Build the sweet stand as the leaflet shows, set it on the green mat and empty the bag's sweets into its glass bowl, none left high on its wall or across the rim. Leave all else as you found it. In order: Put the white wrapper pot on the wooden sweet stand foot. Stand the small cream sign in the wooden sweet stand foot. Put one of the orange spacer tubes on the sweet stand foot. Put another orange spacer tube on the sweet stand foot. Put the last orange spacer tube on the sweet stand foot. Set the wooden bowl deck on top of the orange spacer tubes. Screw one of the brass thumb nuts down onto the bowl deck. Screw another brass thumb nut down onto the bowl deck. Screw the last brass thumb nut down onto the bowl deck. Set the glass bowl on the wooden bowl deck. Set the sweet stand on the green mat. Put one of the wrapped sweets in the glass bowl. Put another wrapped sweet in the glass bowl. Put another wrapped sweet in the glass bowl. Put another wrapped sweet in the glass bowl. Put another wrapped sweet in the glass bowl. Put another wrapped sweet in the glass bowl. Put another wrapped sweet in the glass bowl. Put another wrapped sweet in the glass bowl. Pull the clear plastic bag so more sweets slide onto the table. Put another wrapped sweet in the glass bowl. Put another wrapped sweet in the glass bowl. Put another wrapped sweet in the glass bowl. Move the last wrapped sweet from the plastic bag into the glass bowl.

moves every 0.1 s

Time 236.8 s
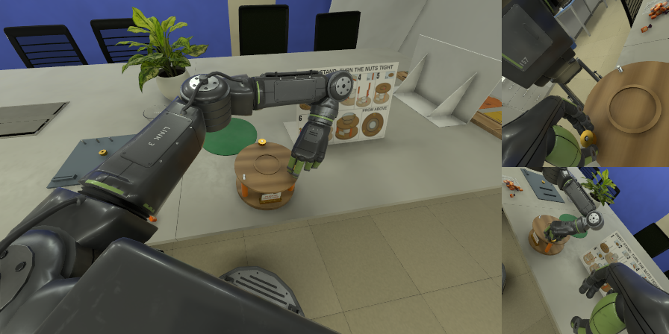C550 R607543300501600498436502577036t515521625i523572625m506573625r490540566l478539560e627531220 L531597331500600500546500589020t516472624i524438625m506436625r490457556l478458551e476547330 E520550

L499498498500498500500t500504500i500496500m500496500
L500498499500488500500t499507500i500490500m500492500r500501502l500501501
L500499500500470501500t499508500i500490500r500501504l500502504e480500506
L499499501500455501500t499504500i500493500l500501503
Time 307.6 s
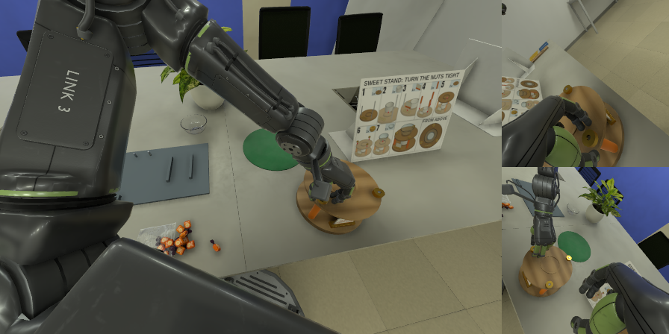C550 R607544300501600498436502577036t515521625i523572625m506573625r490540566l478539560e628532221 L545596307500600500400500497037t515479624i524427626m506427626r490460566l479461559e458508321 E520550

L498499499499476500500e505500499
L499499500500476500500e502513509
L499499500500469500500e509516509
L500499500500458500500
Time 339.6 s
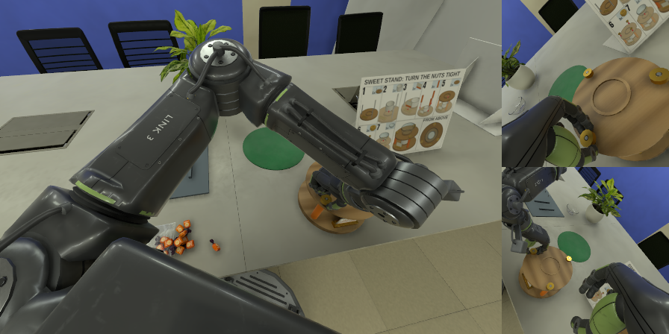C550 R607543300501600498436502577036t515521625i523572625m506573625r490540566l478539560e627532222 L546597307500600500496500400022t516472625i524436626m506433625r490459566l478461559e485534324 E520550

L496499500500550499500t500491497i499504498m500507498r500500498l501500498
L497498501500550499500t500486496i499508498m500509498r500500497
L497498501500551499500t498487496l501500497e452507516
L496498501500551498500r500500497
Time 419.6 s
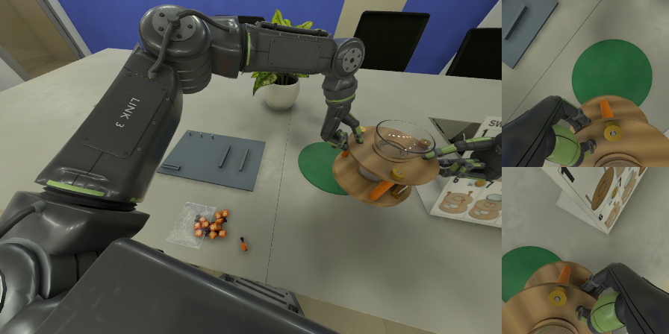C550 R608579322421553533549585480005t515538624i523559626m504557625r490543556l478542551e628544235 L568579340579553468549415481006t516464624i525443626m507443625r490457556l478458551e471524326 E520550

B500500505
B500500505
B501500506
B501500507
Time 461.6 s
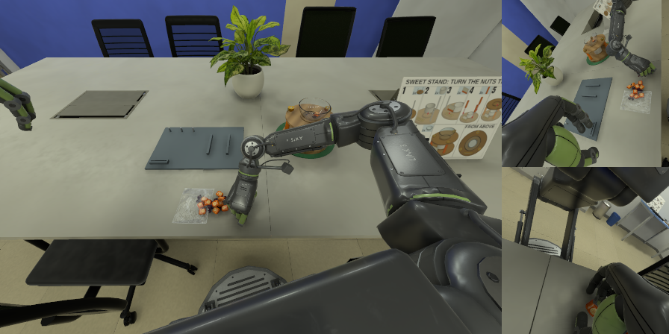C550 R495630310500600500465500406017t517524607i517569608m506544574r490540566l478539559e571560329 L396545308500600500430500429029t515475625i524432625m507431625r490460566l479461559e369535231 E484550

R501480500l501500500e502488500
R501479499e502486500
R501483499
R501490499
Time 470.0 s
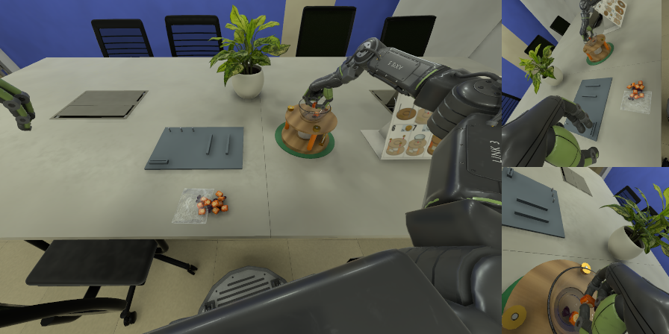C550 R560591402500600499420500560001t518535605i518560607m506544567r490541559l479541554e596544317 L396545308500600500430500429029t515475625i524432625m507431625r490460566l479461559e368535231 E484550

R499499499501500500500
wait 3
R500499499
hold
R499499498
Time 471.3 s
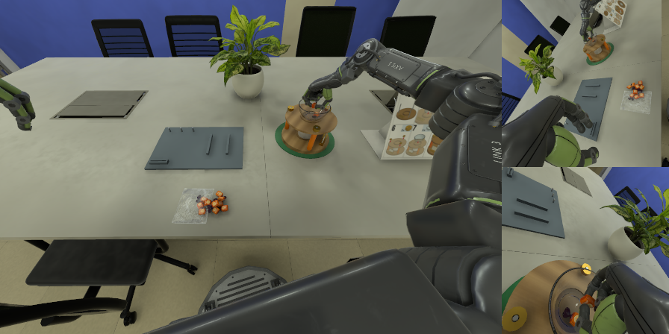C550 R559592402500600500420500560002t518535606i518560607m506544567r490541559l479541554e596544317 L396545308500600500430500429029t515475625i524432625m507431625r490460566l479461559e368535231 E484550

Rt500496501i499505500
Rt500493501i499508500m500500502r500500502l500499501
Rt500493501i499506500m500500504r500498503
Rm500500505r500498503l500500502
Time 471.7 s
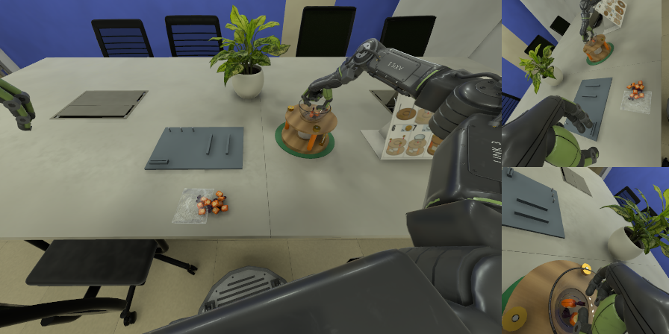C550 R559592402500600500420500560012t518529607i517567607m506544569r490541561l478540555e596544317 L396545308500600500430500429029t515475625i524432625m507431625r490460566l479461559e368535231 E484550

Rm500500505r500499503l500500502
R500493499i500500501
R500483499r500500502l500500502
R498476498500499500500r500500502
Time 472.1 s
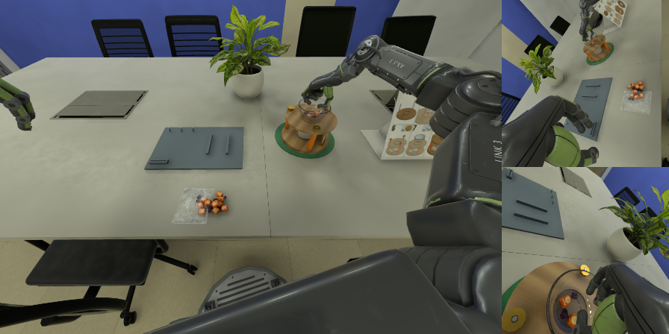C550 R559590402500600500420500560014t518527607i517568608m506544574r490540564l478540557e596543316 L396545308500600500430500429029t515475625i524432625m507431625r490460566l479461559e368535231 E484550

R495474494500496500500
R486477484500490500500l501500501
R473483469500482500500
R463490458500476500500l500499501e509494492
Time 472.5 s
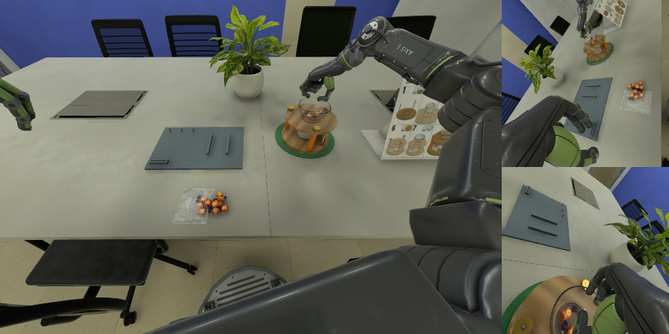C550 R555580397500600500414500551014t518527607i517568608m506544574r490540566l478540558e597539315 L396545308500600500430500429029t515475625i524432625m507431625r490460566l479461559e368535231 E484550

R457496451500472500500l500499501e507497494
R454502449499468500500e501501499
R454506449499466501500e496501503
R454508449499464501500e491501507
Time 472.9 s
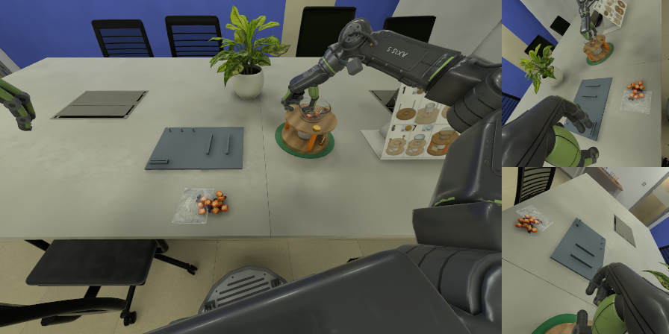C550 R534580374500600501400500504014t518527607i517568608m506544574r490540566l478539559e598539314 L396545308500600500430500429029t515475625i524432625m507431625r490460566l479461559e368535231 E484550

R454510448499463501500
R454513449499462501500
R455515450499462501500
R455518450499462500500
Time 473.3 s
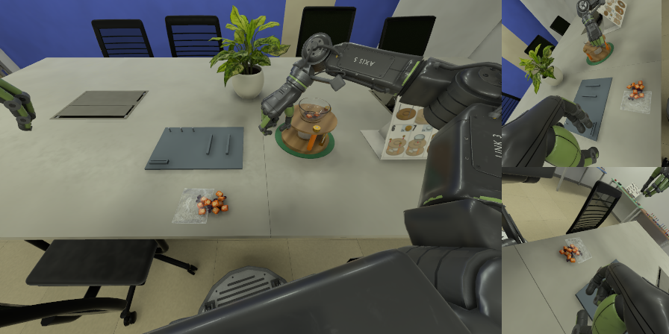C550 R515586353500600501413500450014t518527607i517568608m506544574r490540566l478539559e590540320 L396545308500600500430500429029t515475625i524432625m507431625r490460566l479461559e368535231 E484550

R456520451499463500500
R457523452499463501500
R458525452500464501500
R460529454500466501500
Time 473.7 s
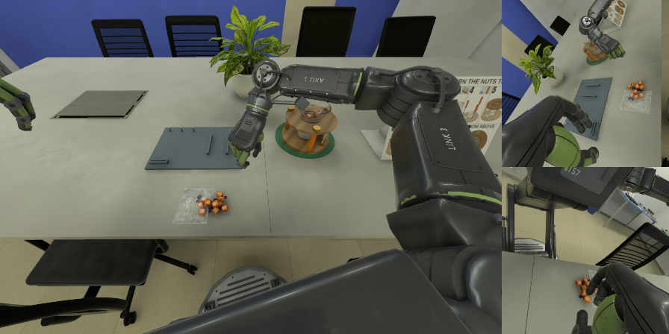C550 R496596332500600500453501412014t518527607i517568608m506544574r490540566l478539559e573544328 L396545308500600500430500429029t515475625i524432625m507431625r490460566l479461559e368535231 E484550

R463534457500468501500
R468538463500471500500
R476541470500475500500e455518504
R484538480499481501500
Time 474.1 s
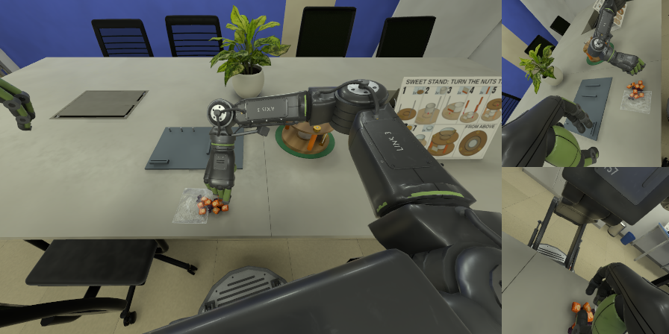C550 R482612316501600500494501400014t518527607i517568608m506544574r490540566l478539559e552551332 L396545308500600500430500429029t515475625i524432625m507431625r490460566l479461559e369535231 E484550

R493531489499487501500
R498519496500492501500
R500509498
hold
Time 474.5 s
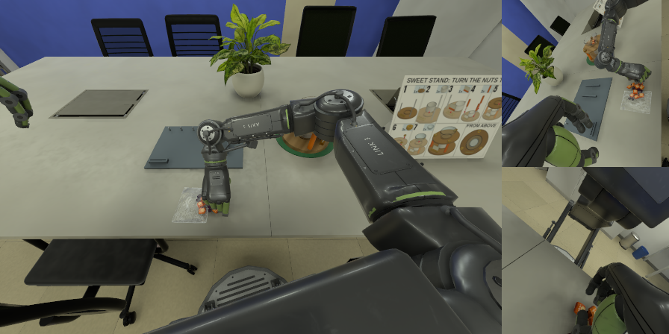C550 R480621313500600500508500400014t518527607i517568608m506544574r490540566l478539559e545555332 L396544308500600500430500429029t515475625i524432625m507431625r490460566l479461559e369534231 E484550

hold
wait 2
R502499500
R502499501
hold
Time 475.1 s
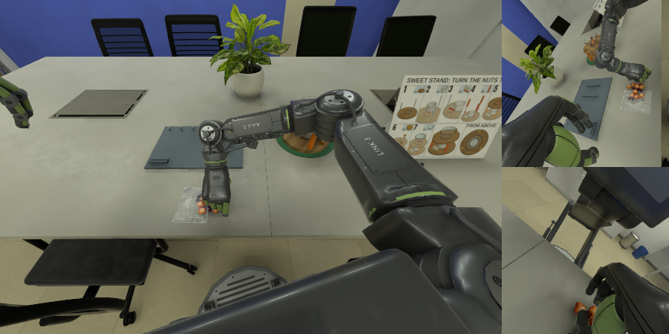C550 R480621314500600500508500400014t518527607i517568608m506544574r490540566l478539559e546555332 L396544308500600500430500429029t515475625i524432625m507431625r490460566l479461559e369534231 E484550

R502498500
hold
R501499499
R502501499t499497500i499502500
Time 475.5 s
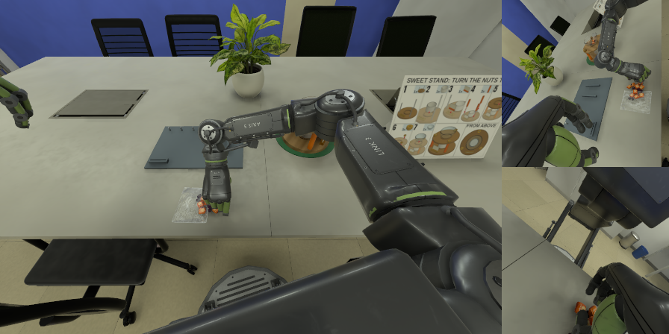C550 R480621314500600500508500400014t518527607i517568608m506544574r490540566l478539559e546555332 L396544308500600500430500429029t515475625i524432625m507431625r490460566l479461559e369534231 E484550

R507507500
R513513500i500502500
R511516500
R505516500
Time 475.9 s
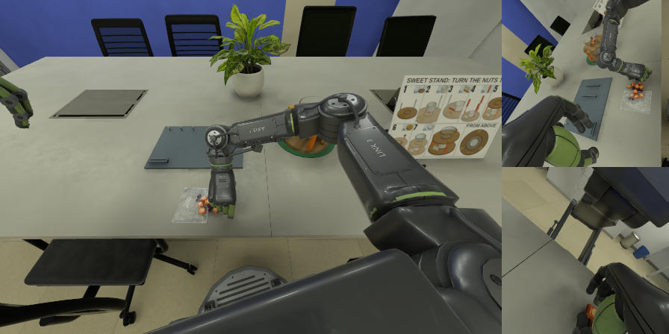C550 R483626314500600500508500400018t517524607i517570608m506544574r490540566l478539559e548558332 L396544308500600500430500429029t515475625i524432625m507431625r490460566l479461559e369534231 E484550

R497511499
R490503498
R487499498
R488498498
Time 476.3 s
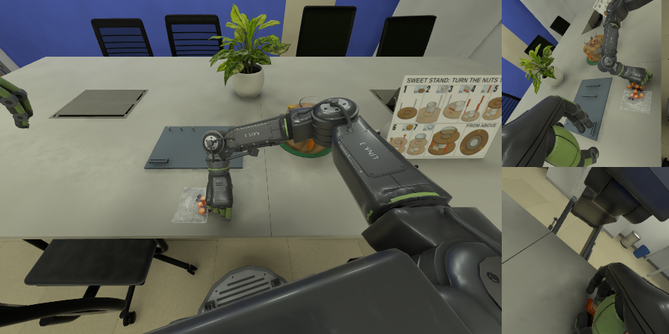C550 R480629314500600500508500400018t517524607i517570608m506544574r490540566l478539559e545560332 L396544308500600500430500429029t515475625i524432625m507431625r490460566l479461559e369534231 E484550

R493499499
hold
hold
hold
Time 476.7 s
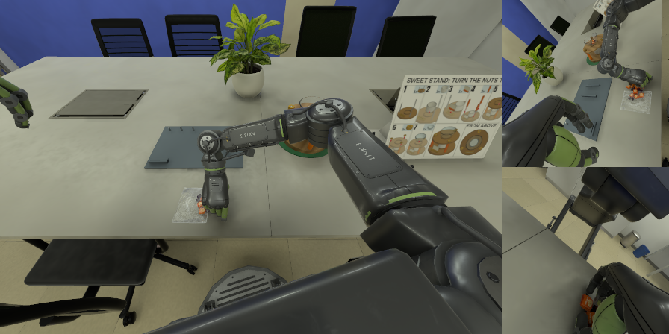C550 R478629314500600500508500400018t517524607i517570608m506544574r490540566l478539559e543560332 L396544308500600500430500429029t515475625i524432625m507431625r490460566l479461559e369534231 E484550

Rt501505500i501495500
hold
Ri500495500
Ri500495500
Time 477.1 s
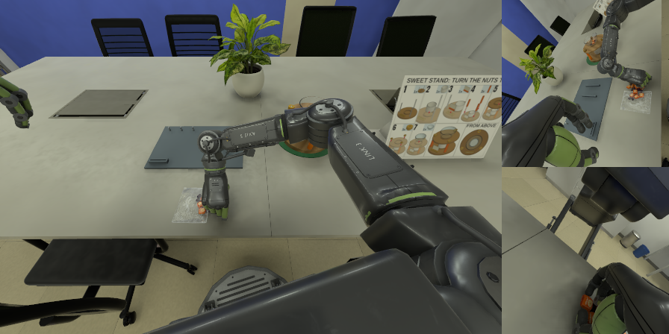C550 R478629314500600500508500400011t518528607i518565608m506544574r490540566l478539559e543560332 L396544308500600500430500429029t515475625i524432625m507431625r490460566l479461559e369534231 E484550

Rt500501500i500495500
Rt500502500i501495500
Rt500503500i501494500
Rt500500499i500499499
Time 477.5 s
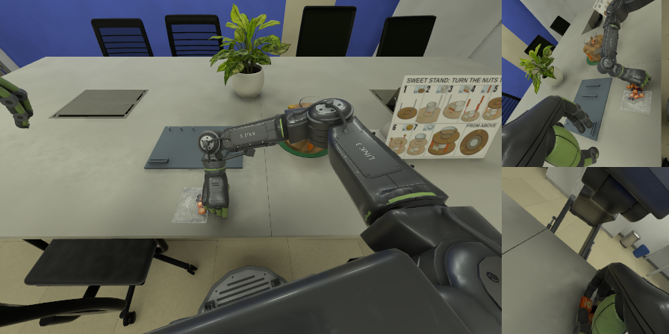C550 R478629314500600500508500400008t518529607i518560609m506544574r490540566l478539559e543560332 L396544308500600500430500429029t515475625i524432625m507431625r490460566l479461559e369534231 E484550

Rt500502498i500497498m500500499r500501499l501500499
Rm500500497r500500497l501500497
Rt500504498i500496498
Rt500503499i501496498m500500497r500500497
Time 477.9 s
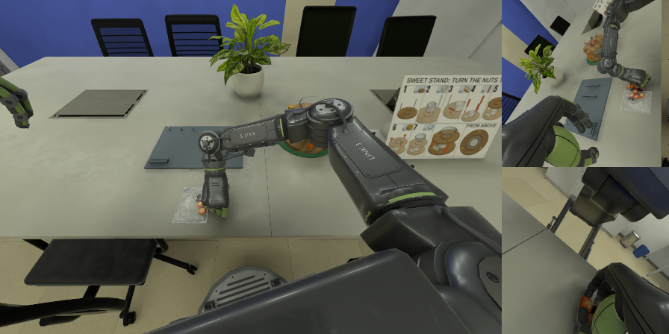C550 R478629314500600500508500400006t518531606i518560608m507544571r490540563l479539557e543560332 L396544308500600500430500429029t515475625i524432625m507431625r490460566l479461559e369534231 E484550

Rm500500497r500500497l500500498
Rm500500497
Rm500500497r500501498l500501498
hold
hold
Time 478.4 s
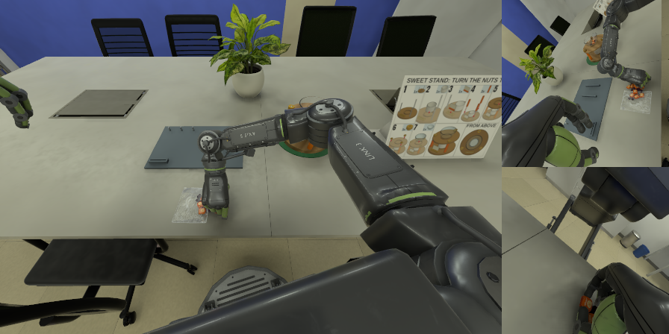C550 R478629314500600500508500400006t518531606i518561608m507544567r490540560l478540554e543560332 L396544308500600500430500429029t515475625i524432625m507431625r490460566l479461559e369534231 E484550

R501488499r500501499
R501477500
R502470501500504500500
R503467502500509500500
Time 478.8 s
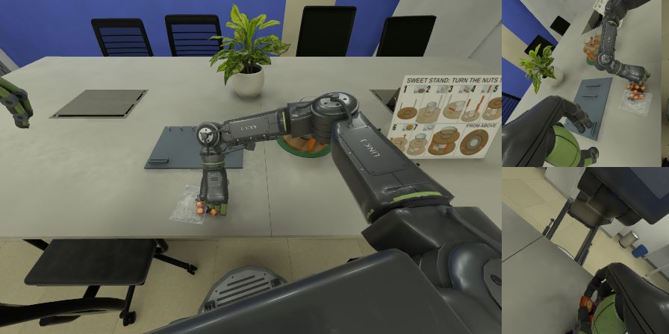C550 R478622314500600500507500400006t518531606i518561608m507544567r490541560l479540554e545556332 L396544308500600500430500429029t515475625i524432625m507431625r490460566l479461559e369534231 E484550

R509457508500517500500t499501499
R516448516500524500500
R524446525500529500500
R531450532500532500500
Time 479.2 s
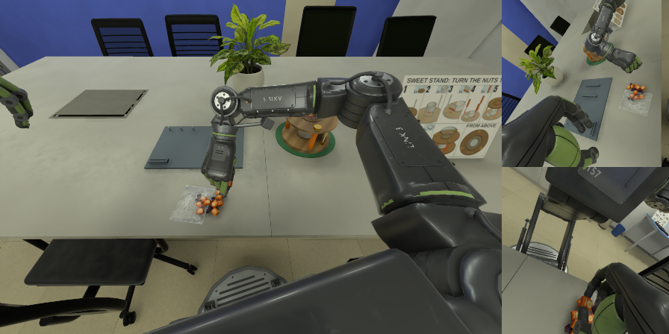C550 R483603319500600500479500402006t518531606i518561608m507544567r490541559l479540554e560545331 L396544308500600500430500429029t515475625i524432625m507431625r490460566l479461559e369534231 E484550

R536458537500533500500
R539464541500534499500
R540472542500535499500
R540477542500535500500
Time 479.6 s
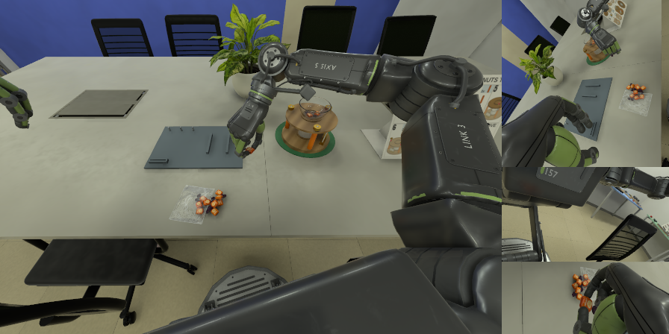C550 R500585337500600500429500429006t518531606i518561608m507544567r490541559l479540554e581538324 L396544308500600500430500429029t515475625i524432625m507431625r490460566l479461559e369534231 E484550

R541481542500534500500e536493480
R541485542500533499500e530494481
R541488543500534499500e525496483
R542490543500534500500
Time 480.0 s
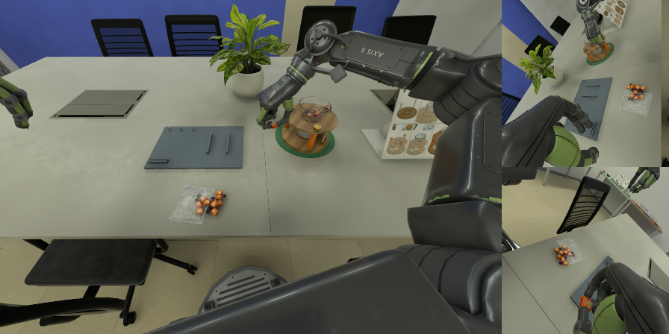C550 R517578356500600499404500473006t518531606i518561608m507544567r490541559l479540554e594536316 L396544308500600500430500429029t515475625i524432625m507431625r490460566l479461559e368534231 E484550

R543493544501534500500
R543496544501534499500
R544499546501535499500
R545502547501534499500
